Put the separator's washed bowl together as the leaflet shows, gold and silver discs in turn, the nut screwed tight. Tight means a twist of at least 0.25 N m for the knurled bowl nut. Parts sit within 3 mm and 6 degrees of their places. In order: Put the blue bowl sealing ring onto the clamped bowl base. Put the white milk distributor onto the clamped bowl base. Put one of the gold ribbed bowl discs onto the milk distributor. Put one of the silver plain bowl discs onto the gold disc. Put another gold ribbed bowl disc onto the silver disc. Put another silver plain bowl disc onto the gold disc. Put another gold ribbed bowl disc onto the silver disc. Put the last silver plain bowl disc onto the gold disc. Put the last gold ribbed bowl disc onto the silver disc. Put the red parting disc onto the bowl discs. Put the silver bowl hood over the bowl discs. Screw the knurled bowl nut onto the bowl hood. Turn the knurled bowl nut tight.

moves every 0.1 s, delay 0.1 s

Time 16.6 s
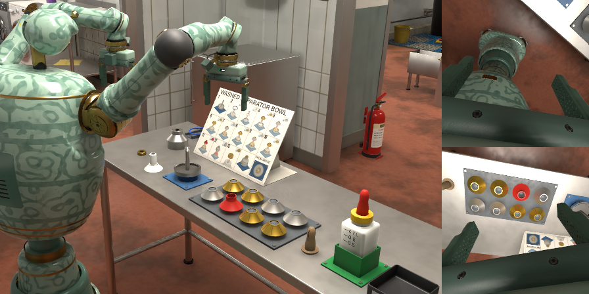C522 R503622627501600499411501546110e470564562 L414624677499600500589501455110e346568701

hold
B501500499
B503502495
R500500500 L500500500 B507504489
B511505483
B515507478
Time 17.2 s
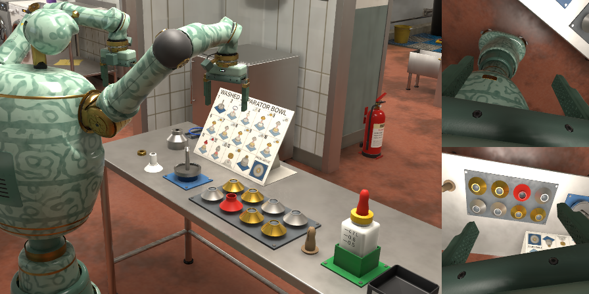C522 R503622626501600499412501548110e470564562 L415623678499600500588501453110e348568703

B517508474
B520510470
R499499500 B523511466
B526512462
B527512459
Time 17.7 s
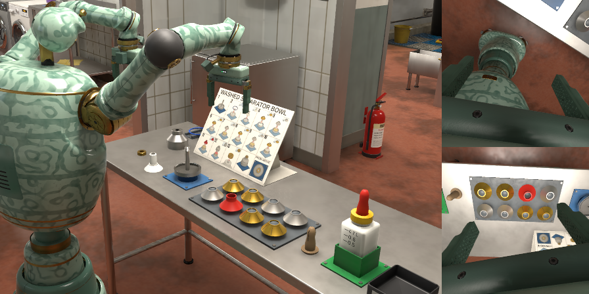C522 R505622622500600499418501557110e465564562 L424623683499600501582501443110e358568715

B529513456
B529513455
B530514454
B531514454
B531514454
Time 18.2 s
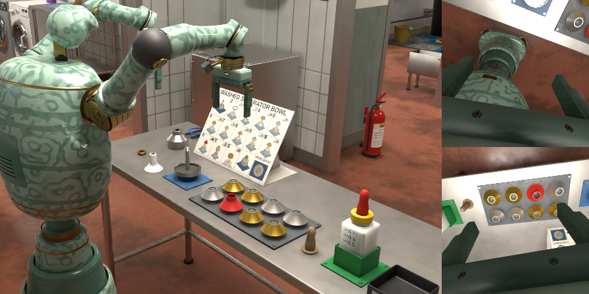C522 R507622615500600499429501570110e457564563 L437624689499600501572501430110e378568731

B530514455
B529513457
B528512459
B526512462
B523511464
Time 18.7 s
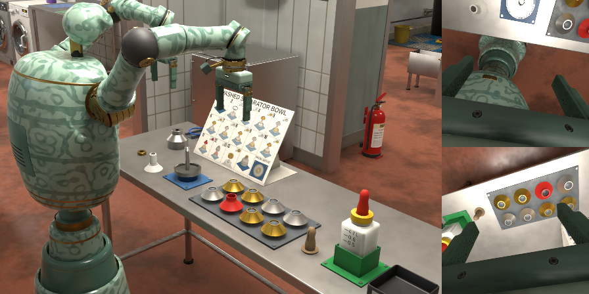C522 R508622608500600499441501581110e450564565 L451624693499600501559501419110e400568744

B520510469
B518509473
B515507478
B512505482
B508504487
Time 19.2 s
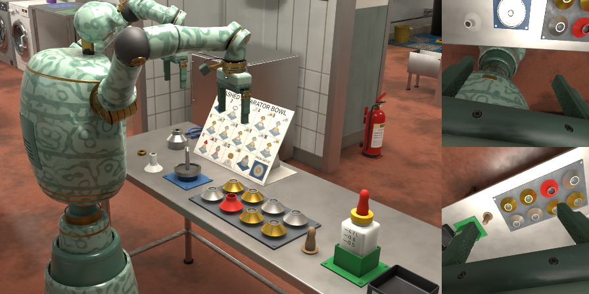C522 R508622604500600499450501587110e445564567 L460624694499600501550501414110e415568751

B504502493
hold
hold
hold
hold
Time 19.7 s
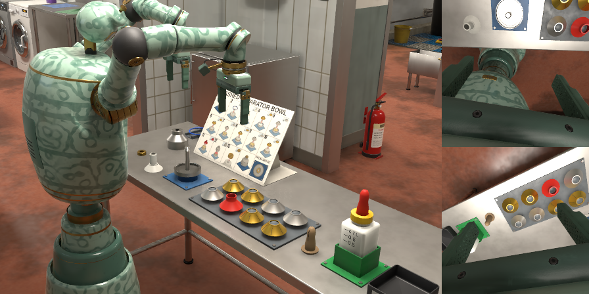C522 R507622603500600499452501588110e444564568 L462624694499600501549501413110e419568752

hold
R499501499
R499504498502500500500
R500509497505499501500
R500515496507498502500
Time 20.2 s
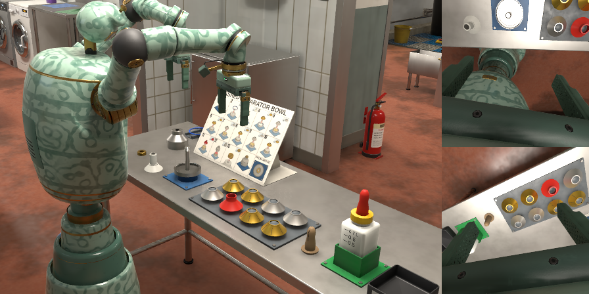C522 R507623602500600501452499588110e444565567 L462624694499600501549501413110e419568752

R500521496509498503500
R499528499511496503500e506533478
R499533504514494504500e509541477
R499538512515492504500e513546479
R498541521516490504500e516550483
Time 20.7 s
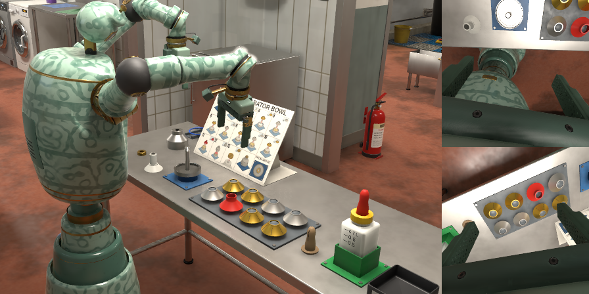C522 R507638603493597522446477581110e447580557 L461624694499600501549501413110e419568752

R497542532516486504500e522552490
R497543542516482503500e529556498
R499545548515478500500e532556505
R502548550512473495500
R504551549509467491500e539548524
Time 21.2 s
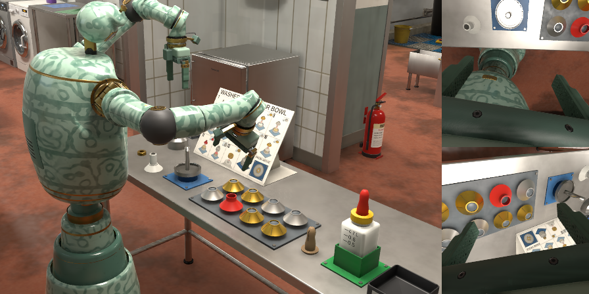C522 R507662623477587544425455548110e461610553 L462624694499600501549501413110e419568752

R505554551507462487500e541543534
R504551554505459484500e541533541
R502546554503458482500e539525547
R500540553501457481500e535516549
R499534549500457481500e531510551
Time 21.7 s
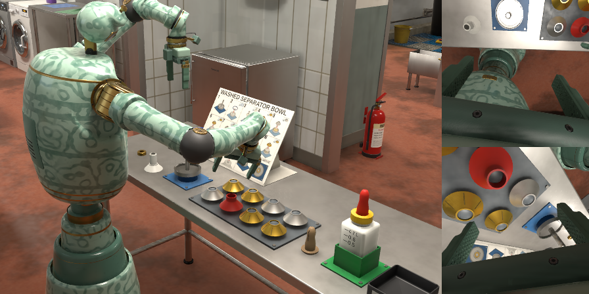C522 R509690652469590531406476477110e483631573 L462624694499600501549501413110e419568752

R501528545498458481500e527504552
R503522539497460481500e522498549
R504516533497464482500e517494544
R505511527496468484500e512493538
R506507522496472486500e509492534
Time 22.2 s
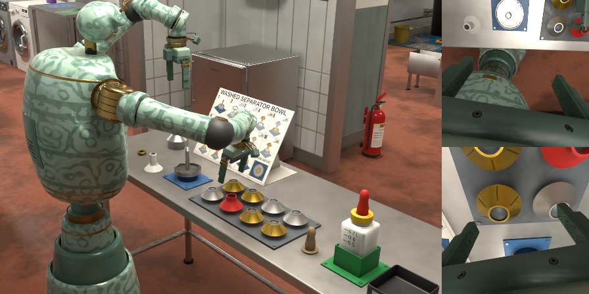C522 R510702674485599509444499417110e497632600 L462624694499600501549501413110e419568752

R506504518496478489500e506491527
R504503512497484492500e504493520
R503501507498490495500e502496512
R502500503499495497500e501498505
hold
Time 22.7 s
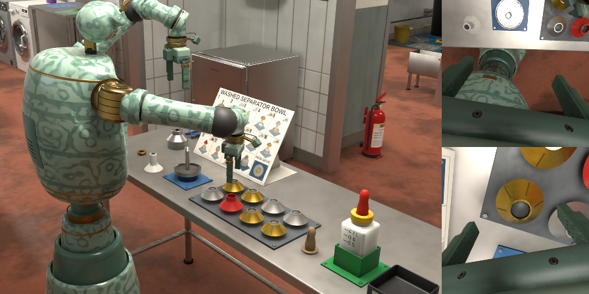C522 R512704682500600500474500404110e500629613 L462624694499600501549501413110e419568752

hold
hold
hold
L499501501500499500460
L500506510500496500460
L501512520500492500460
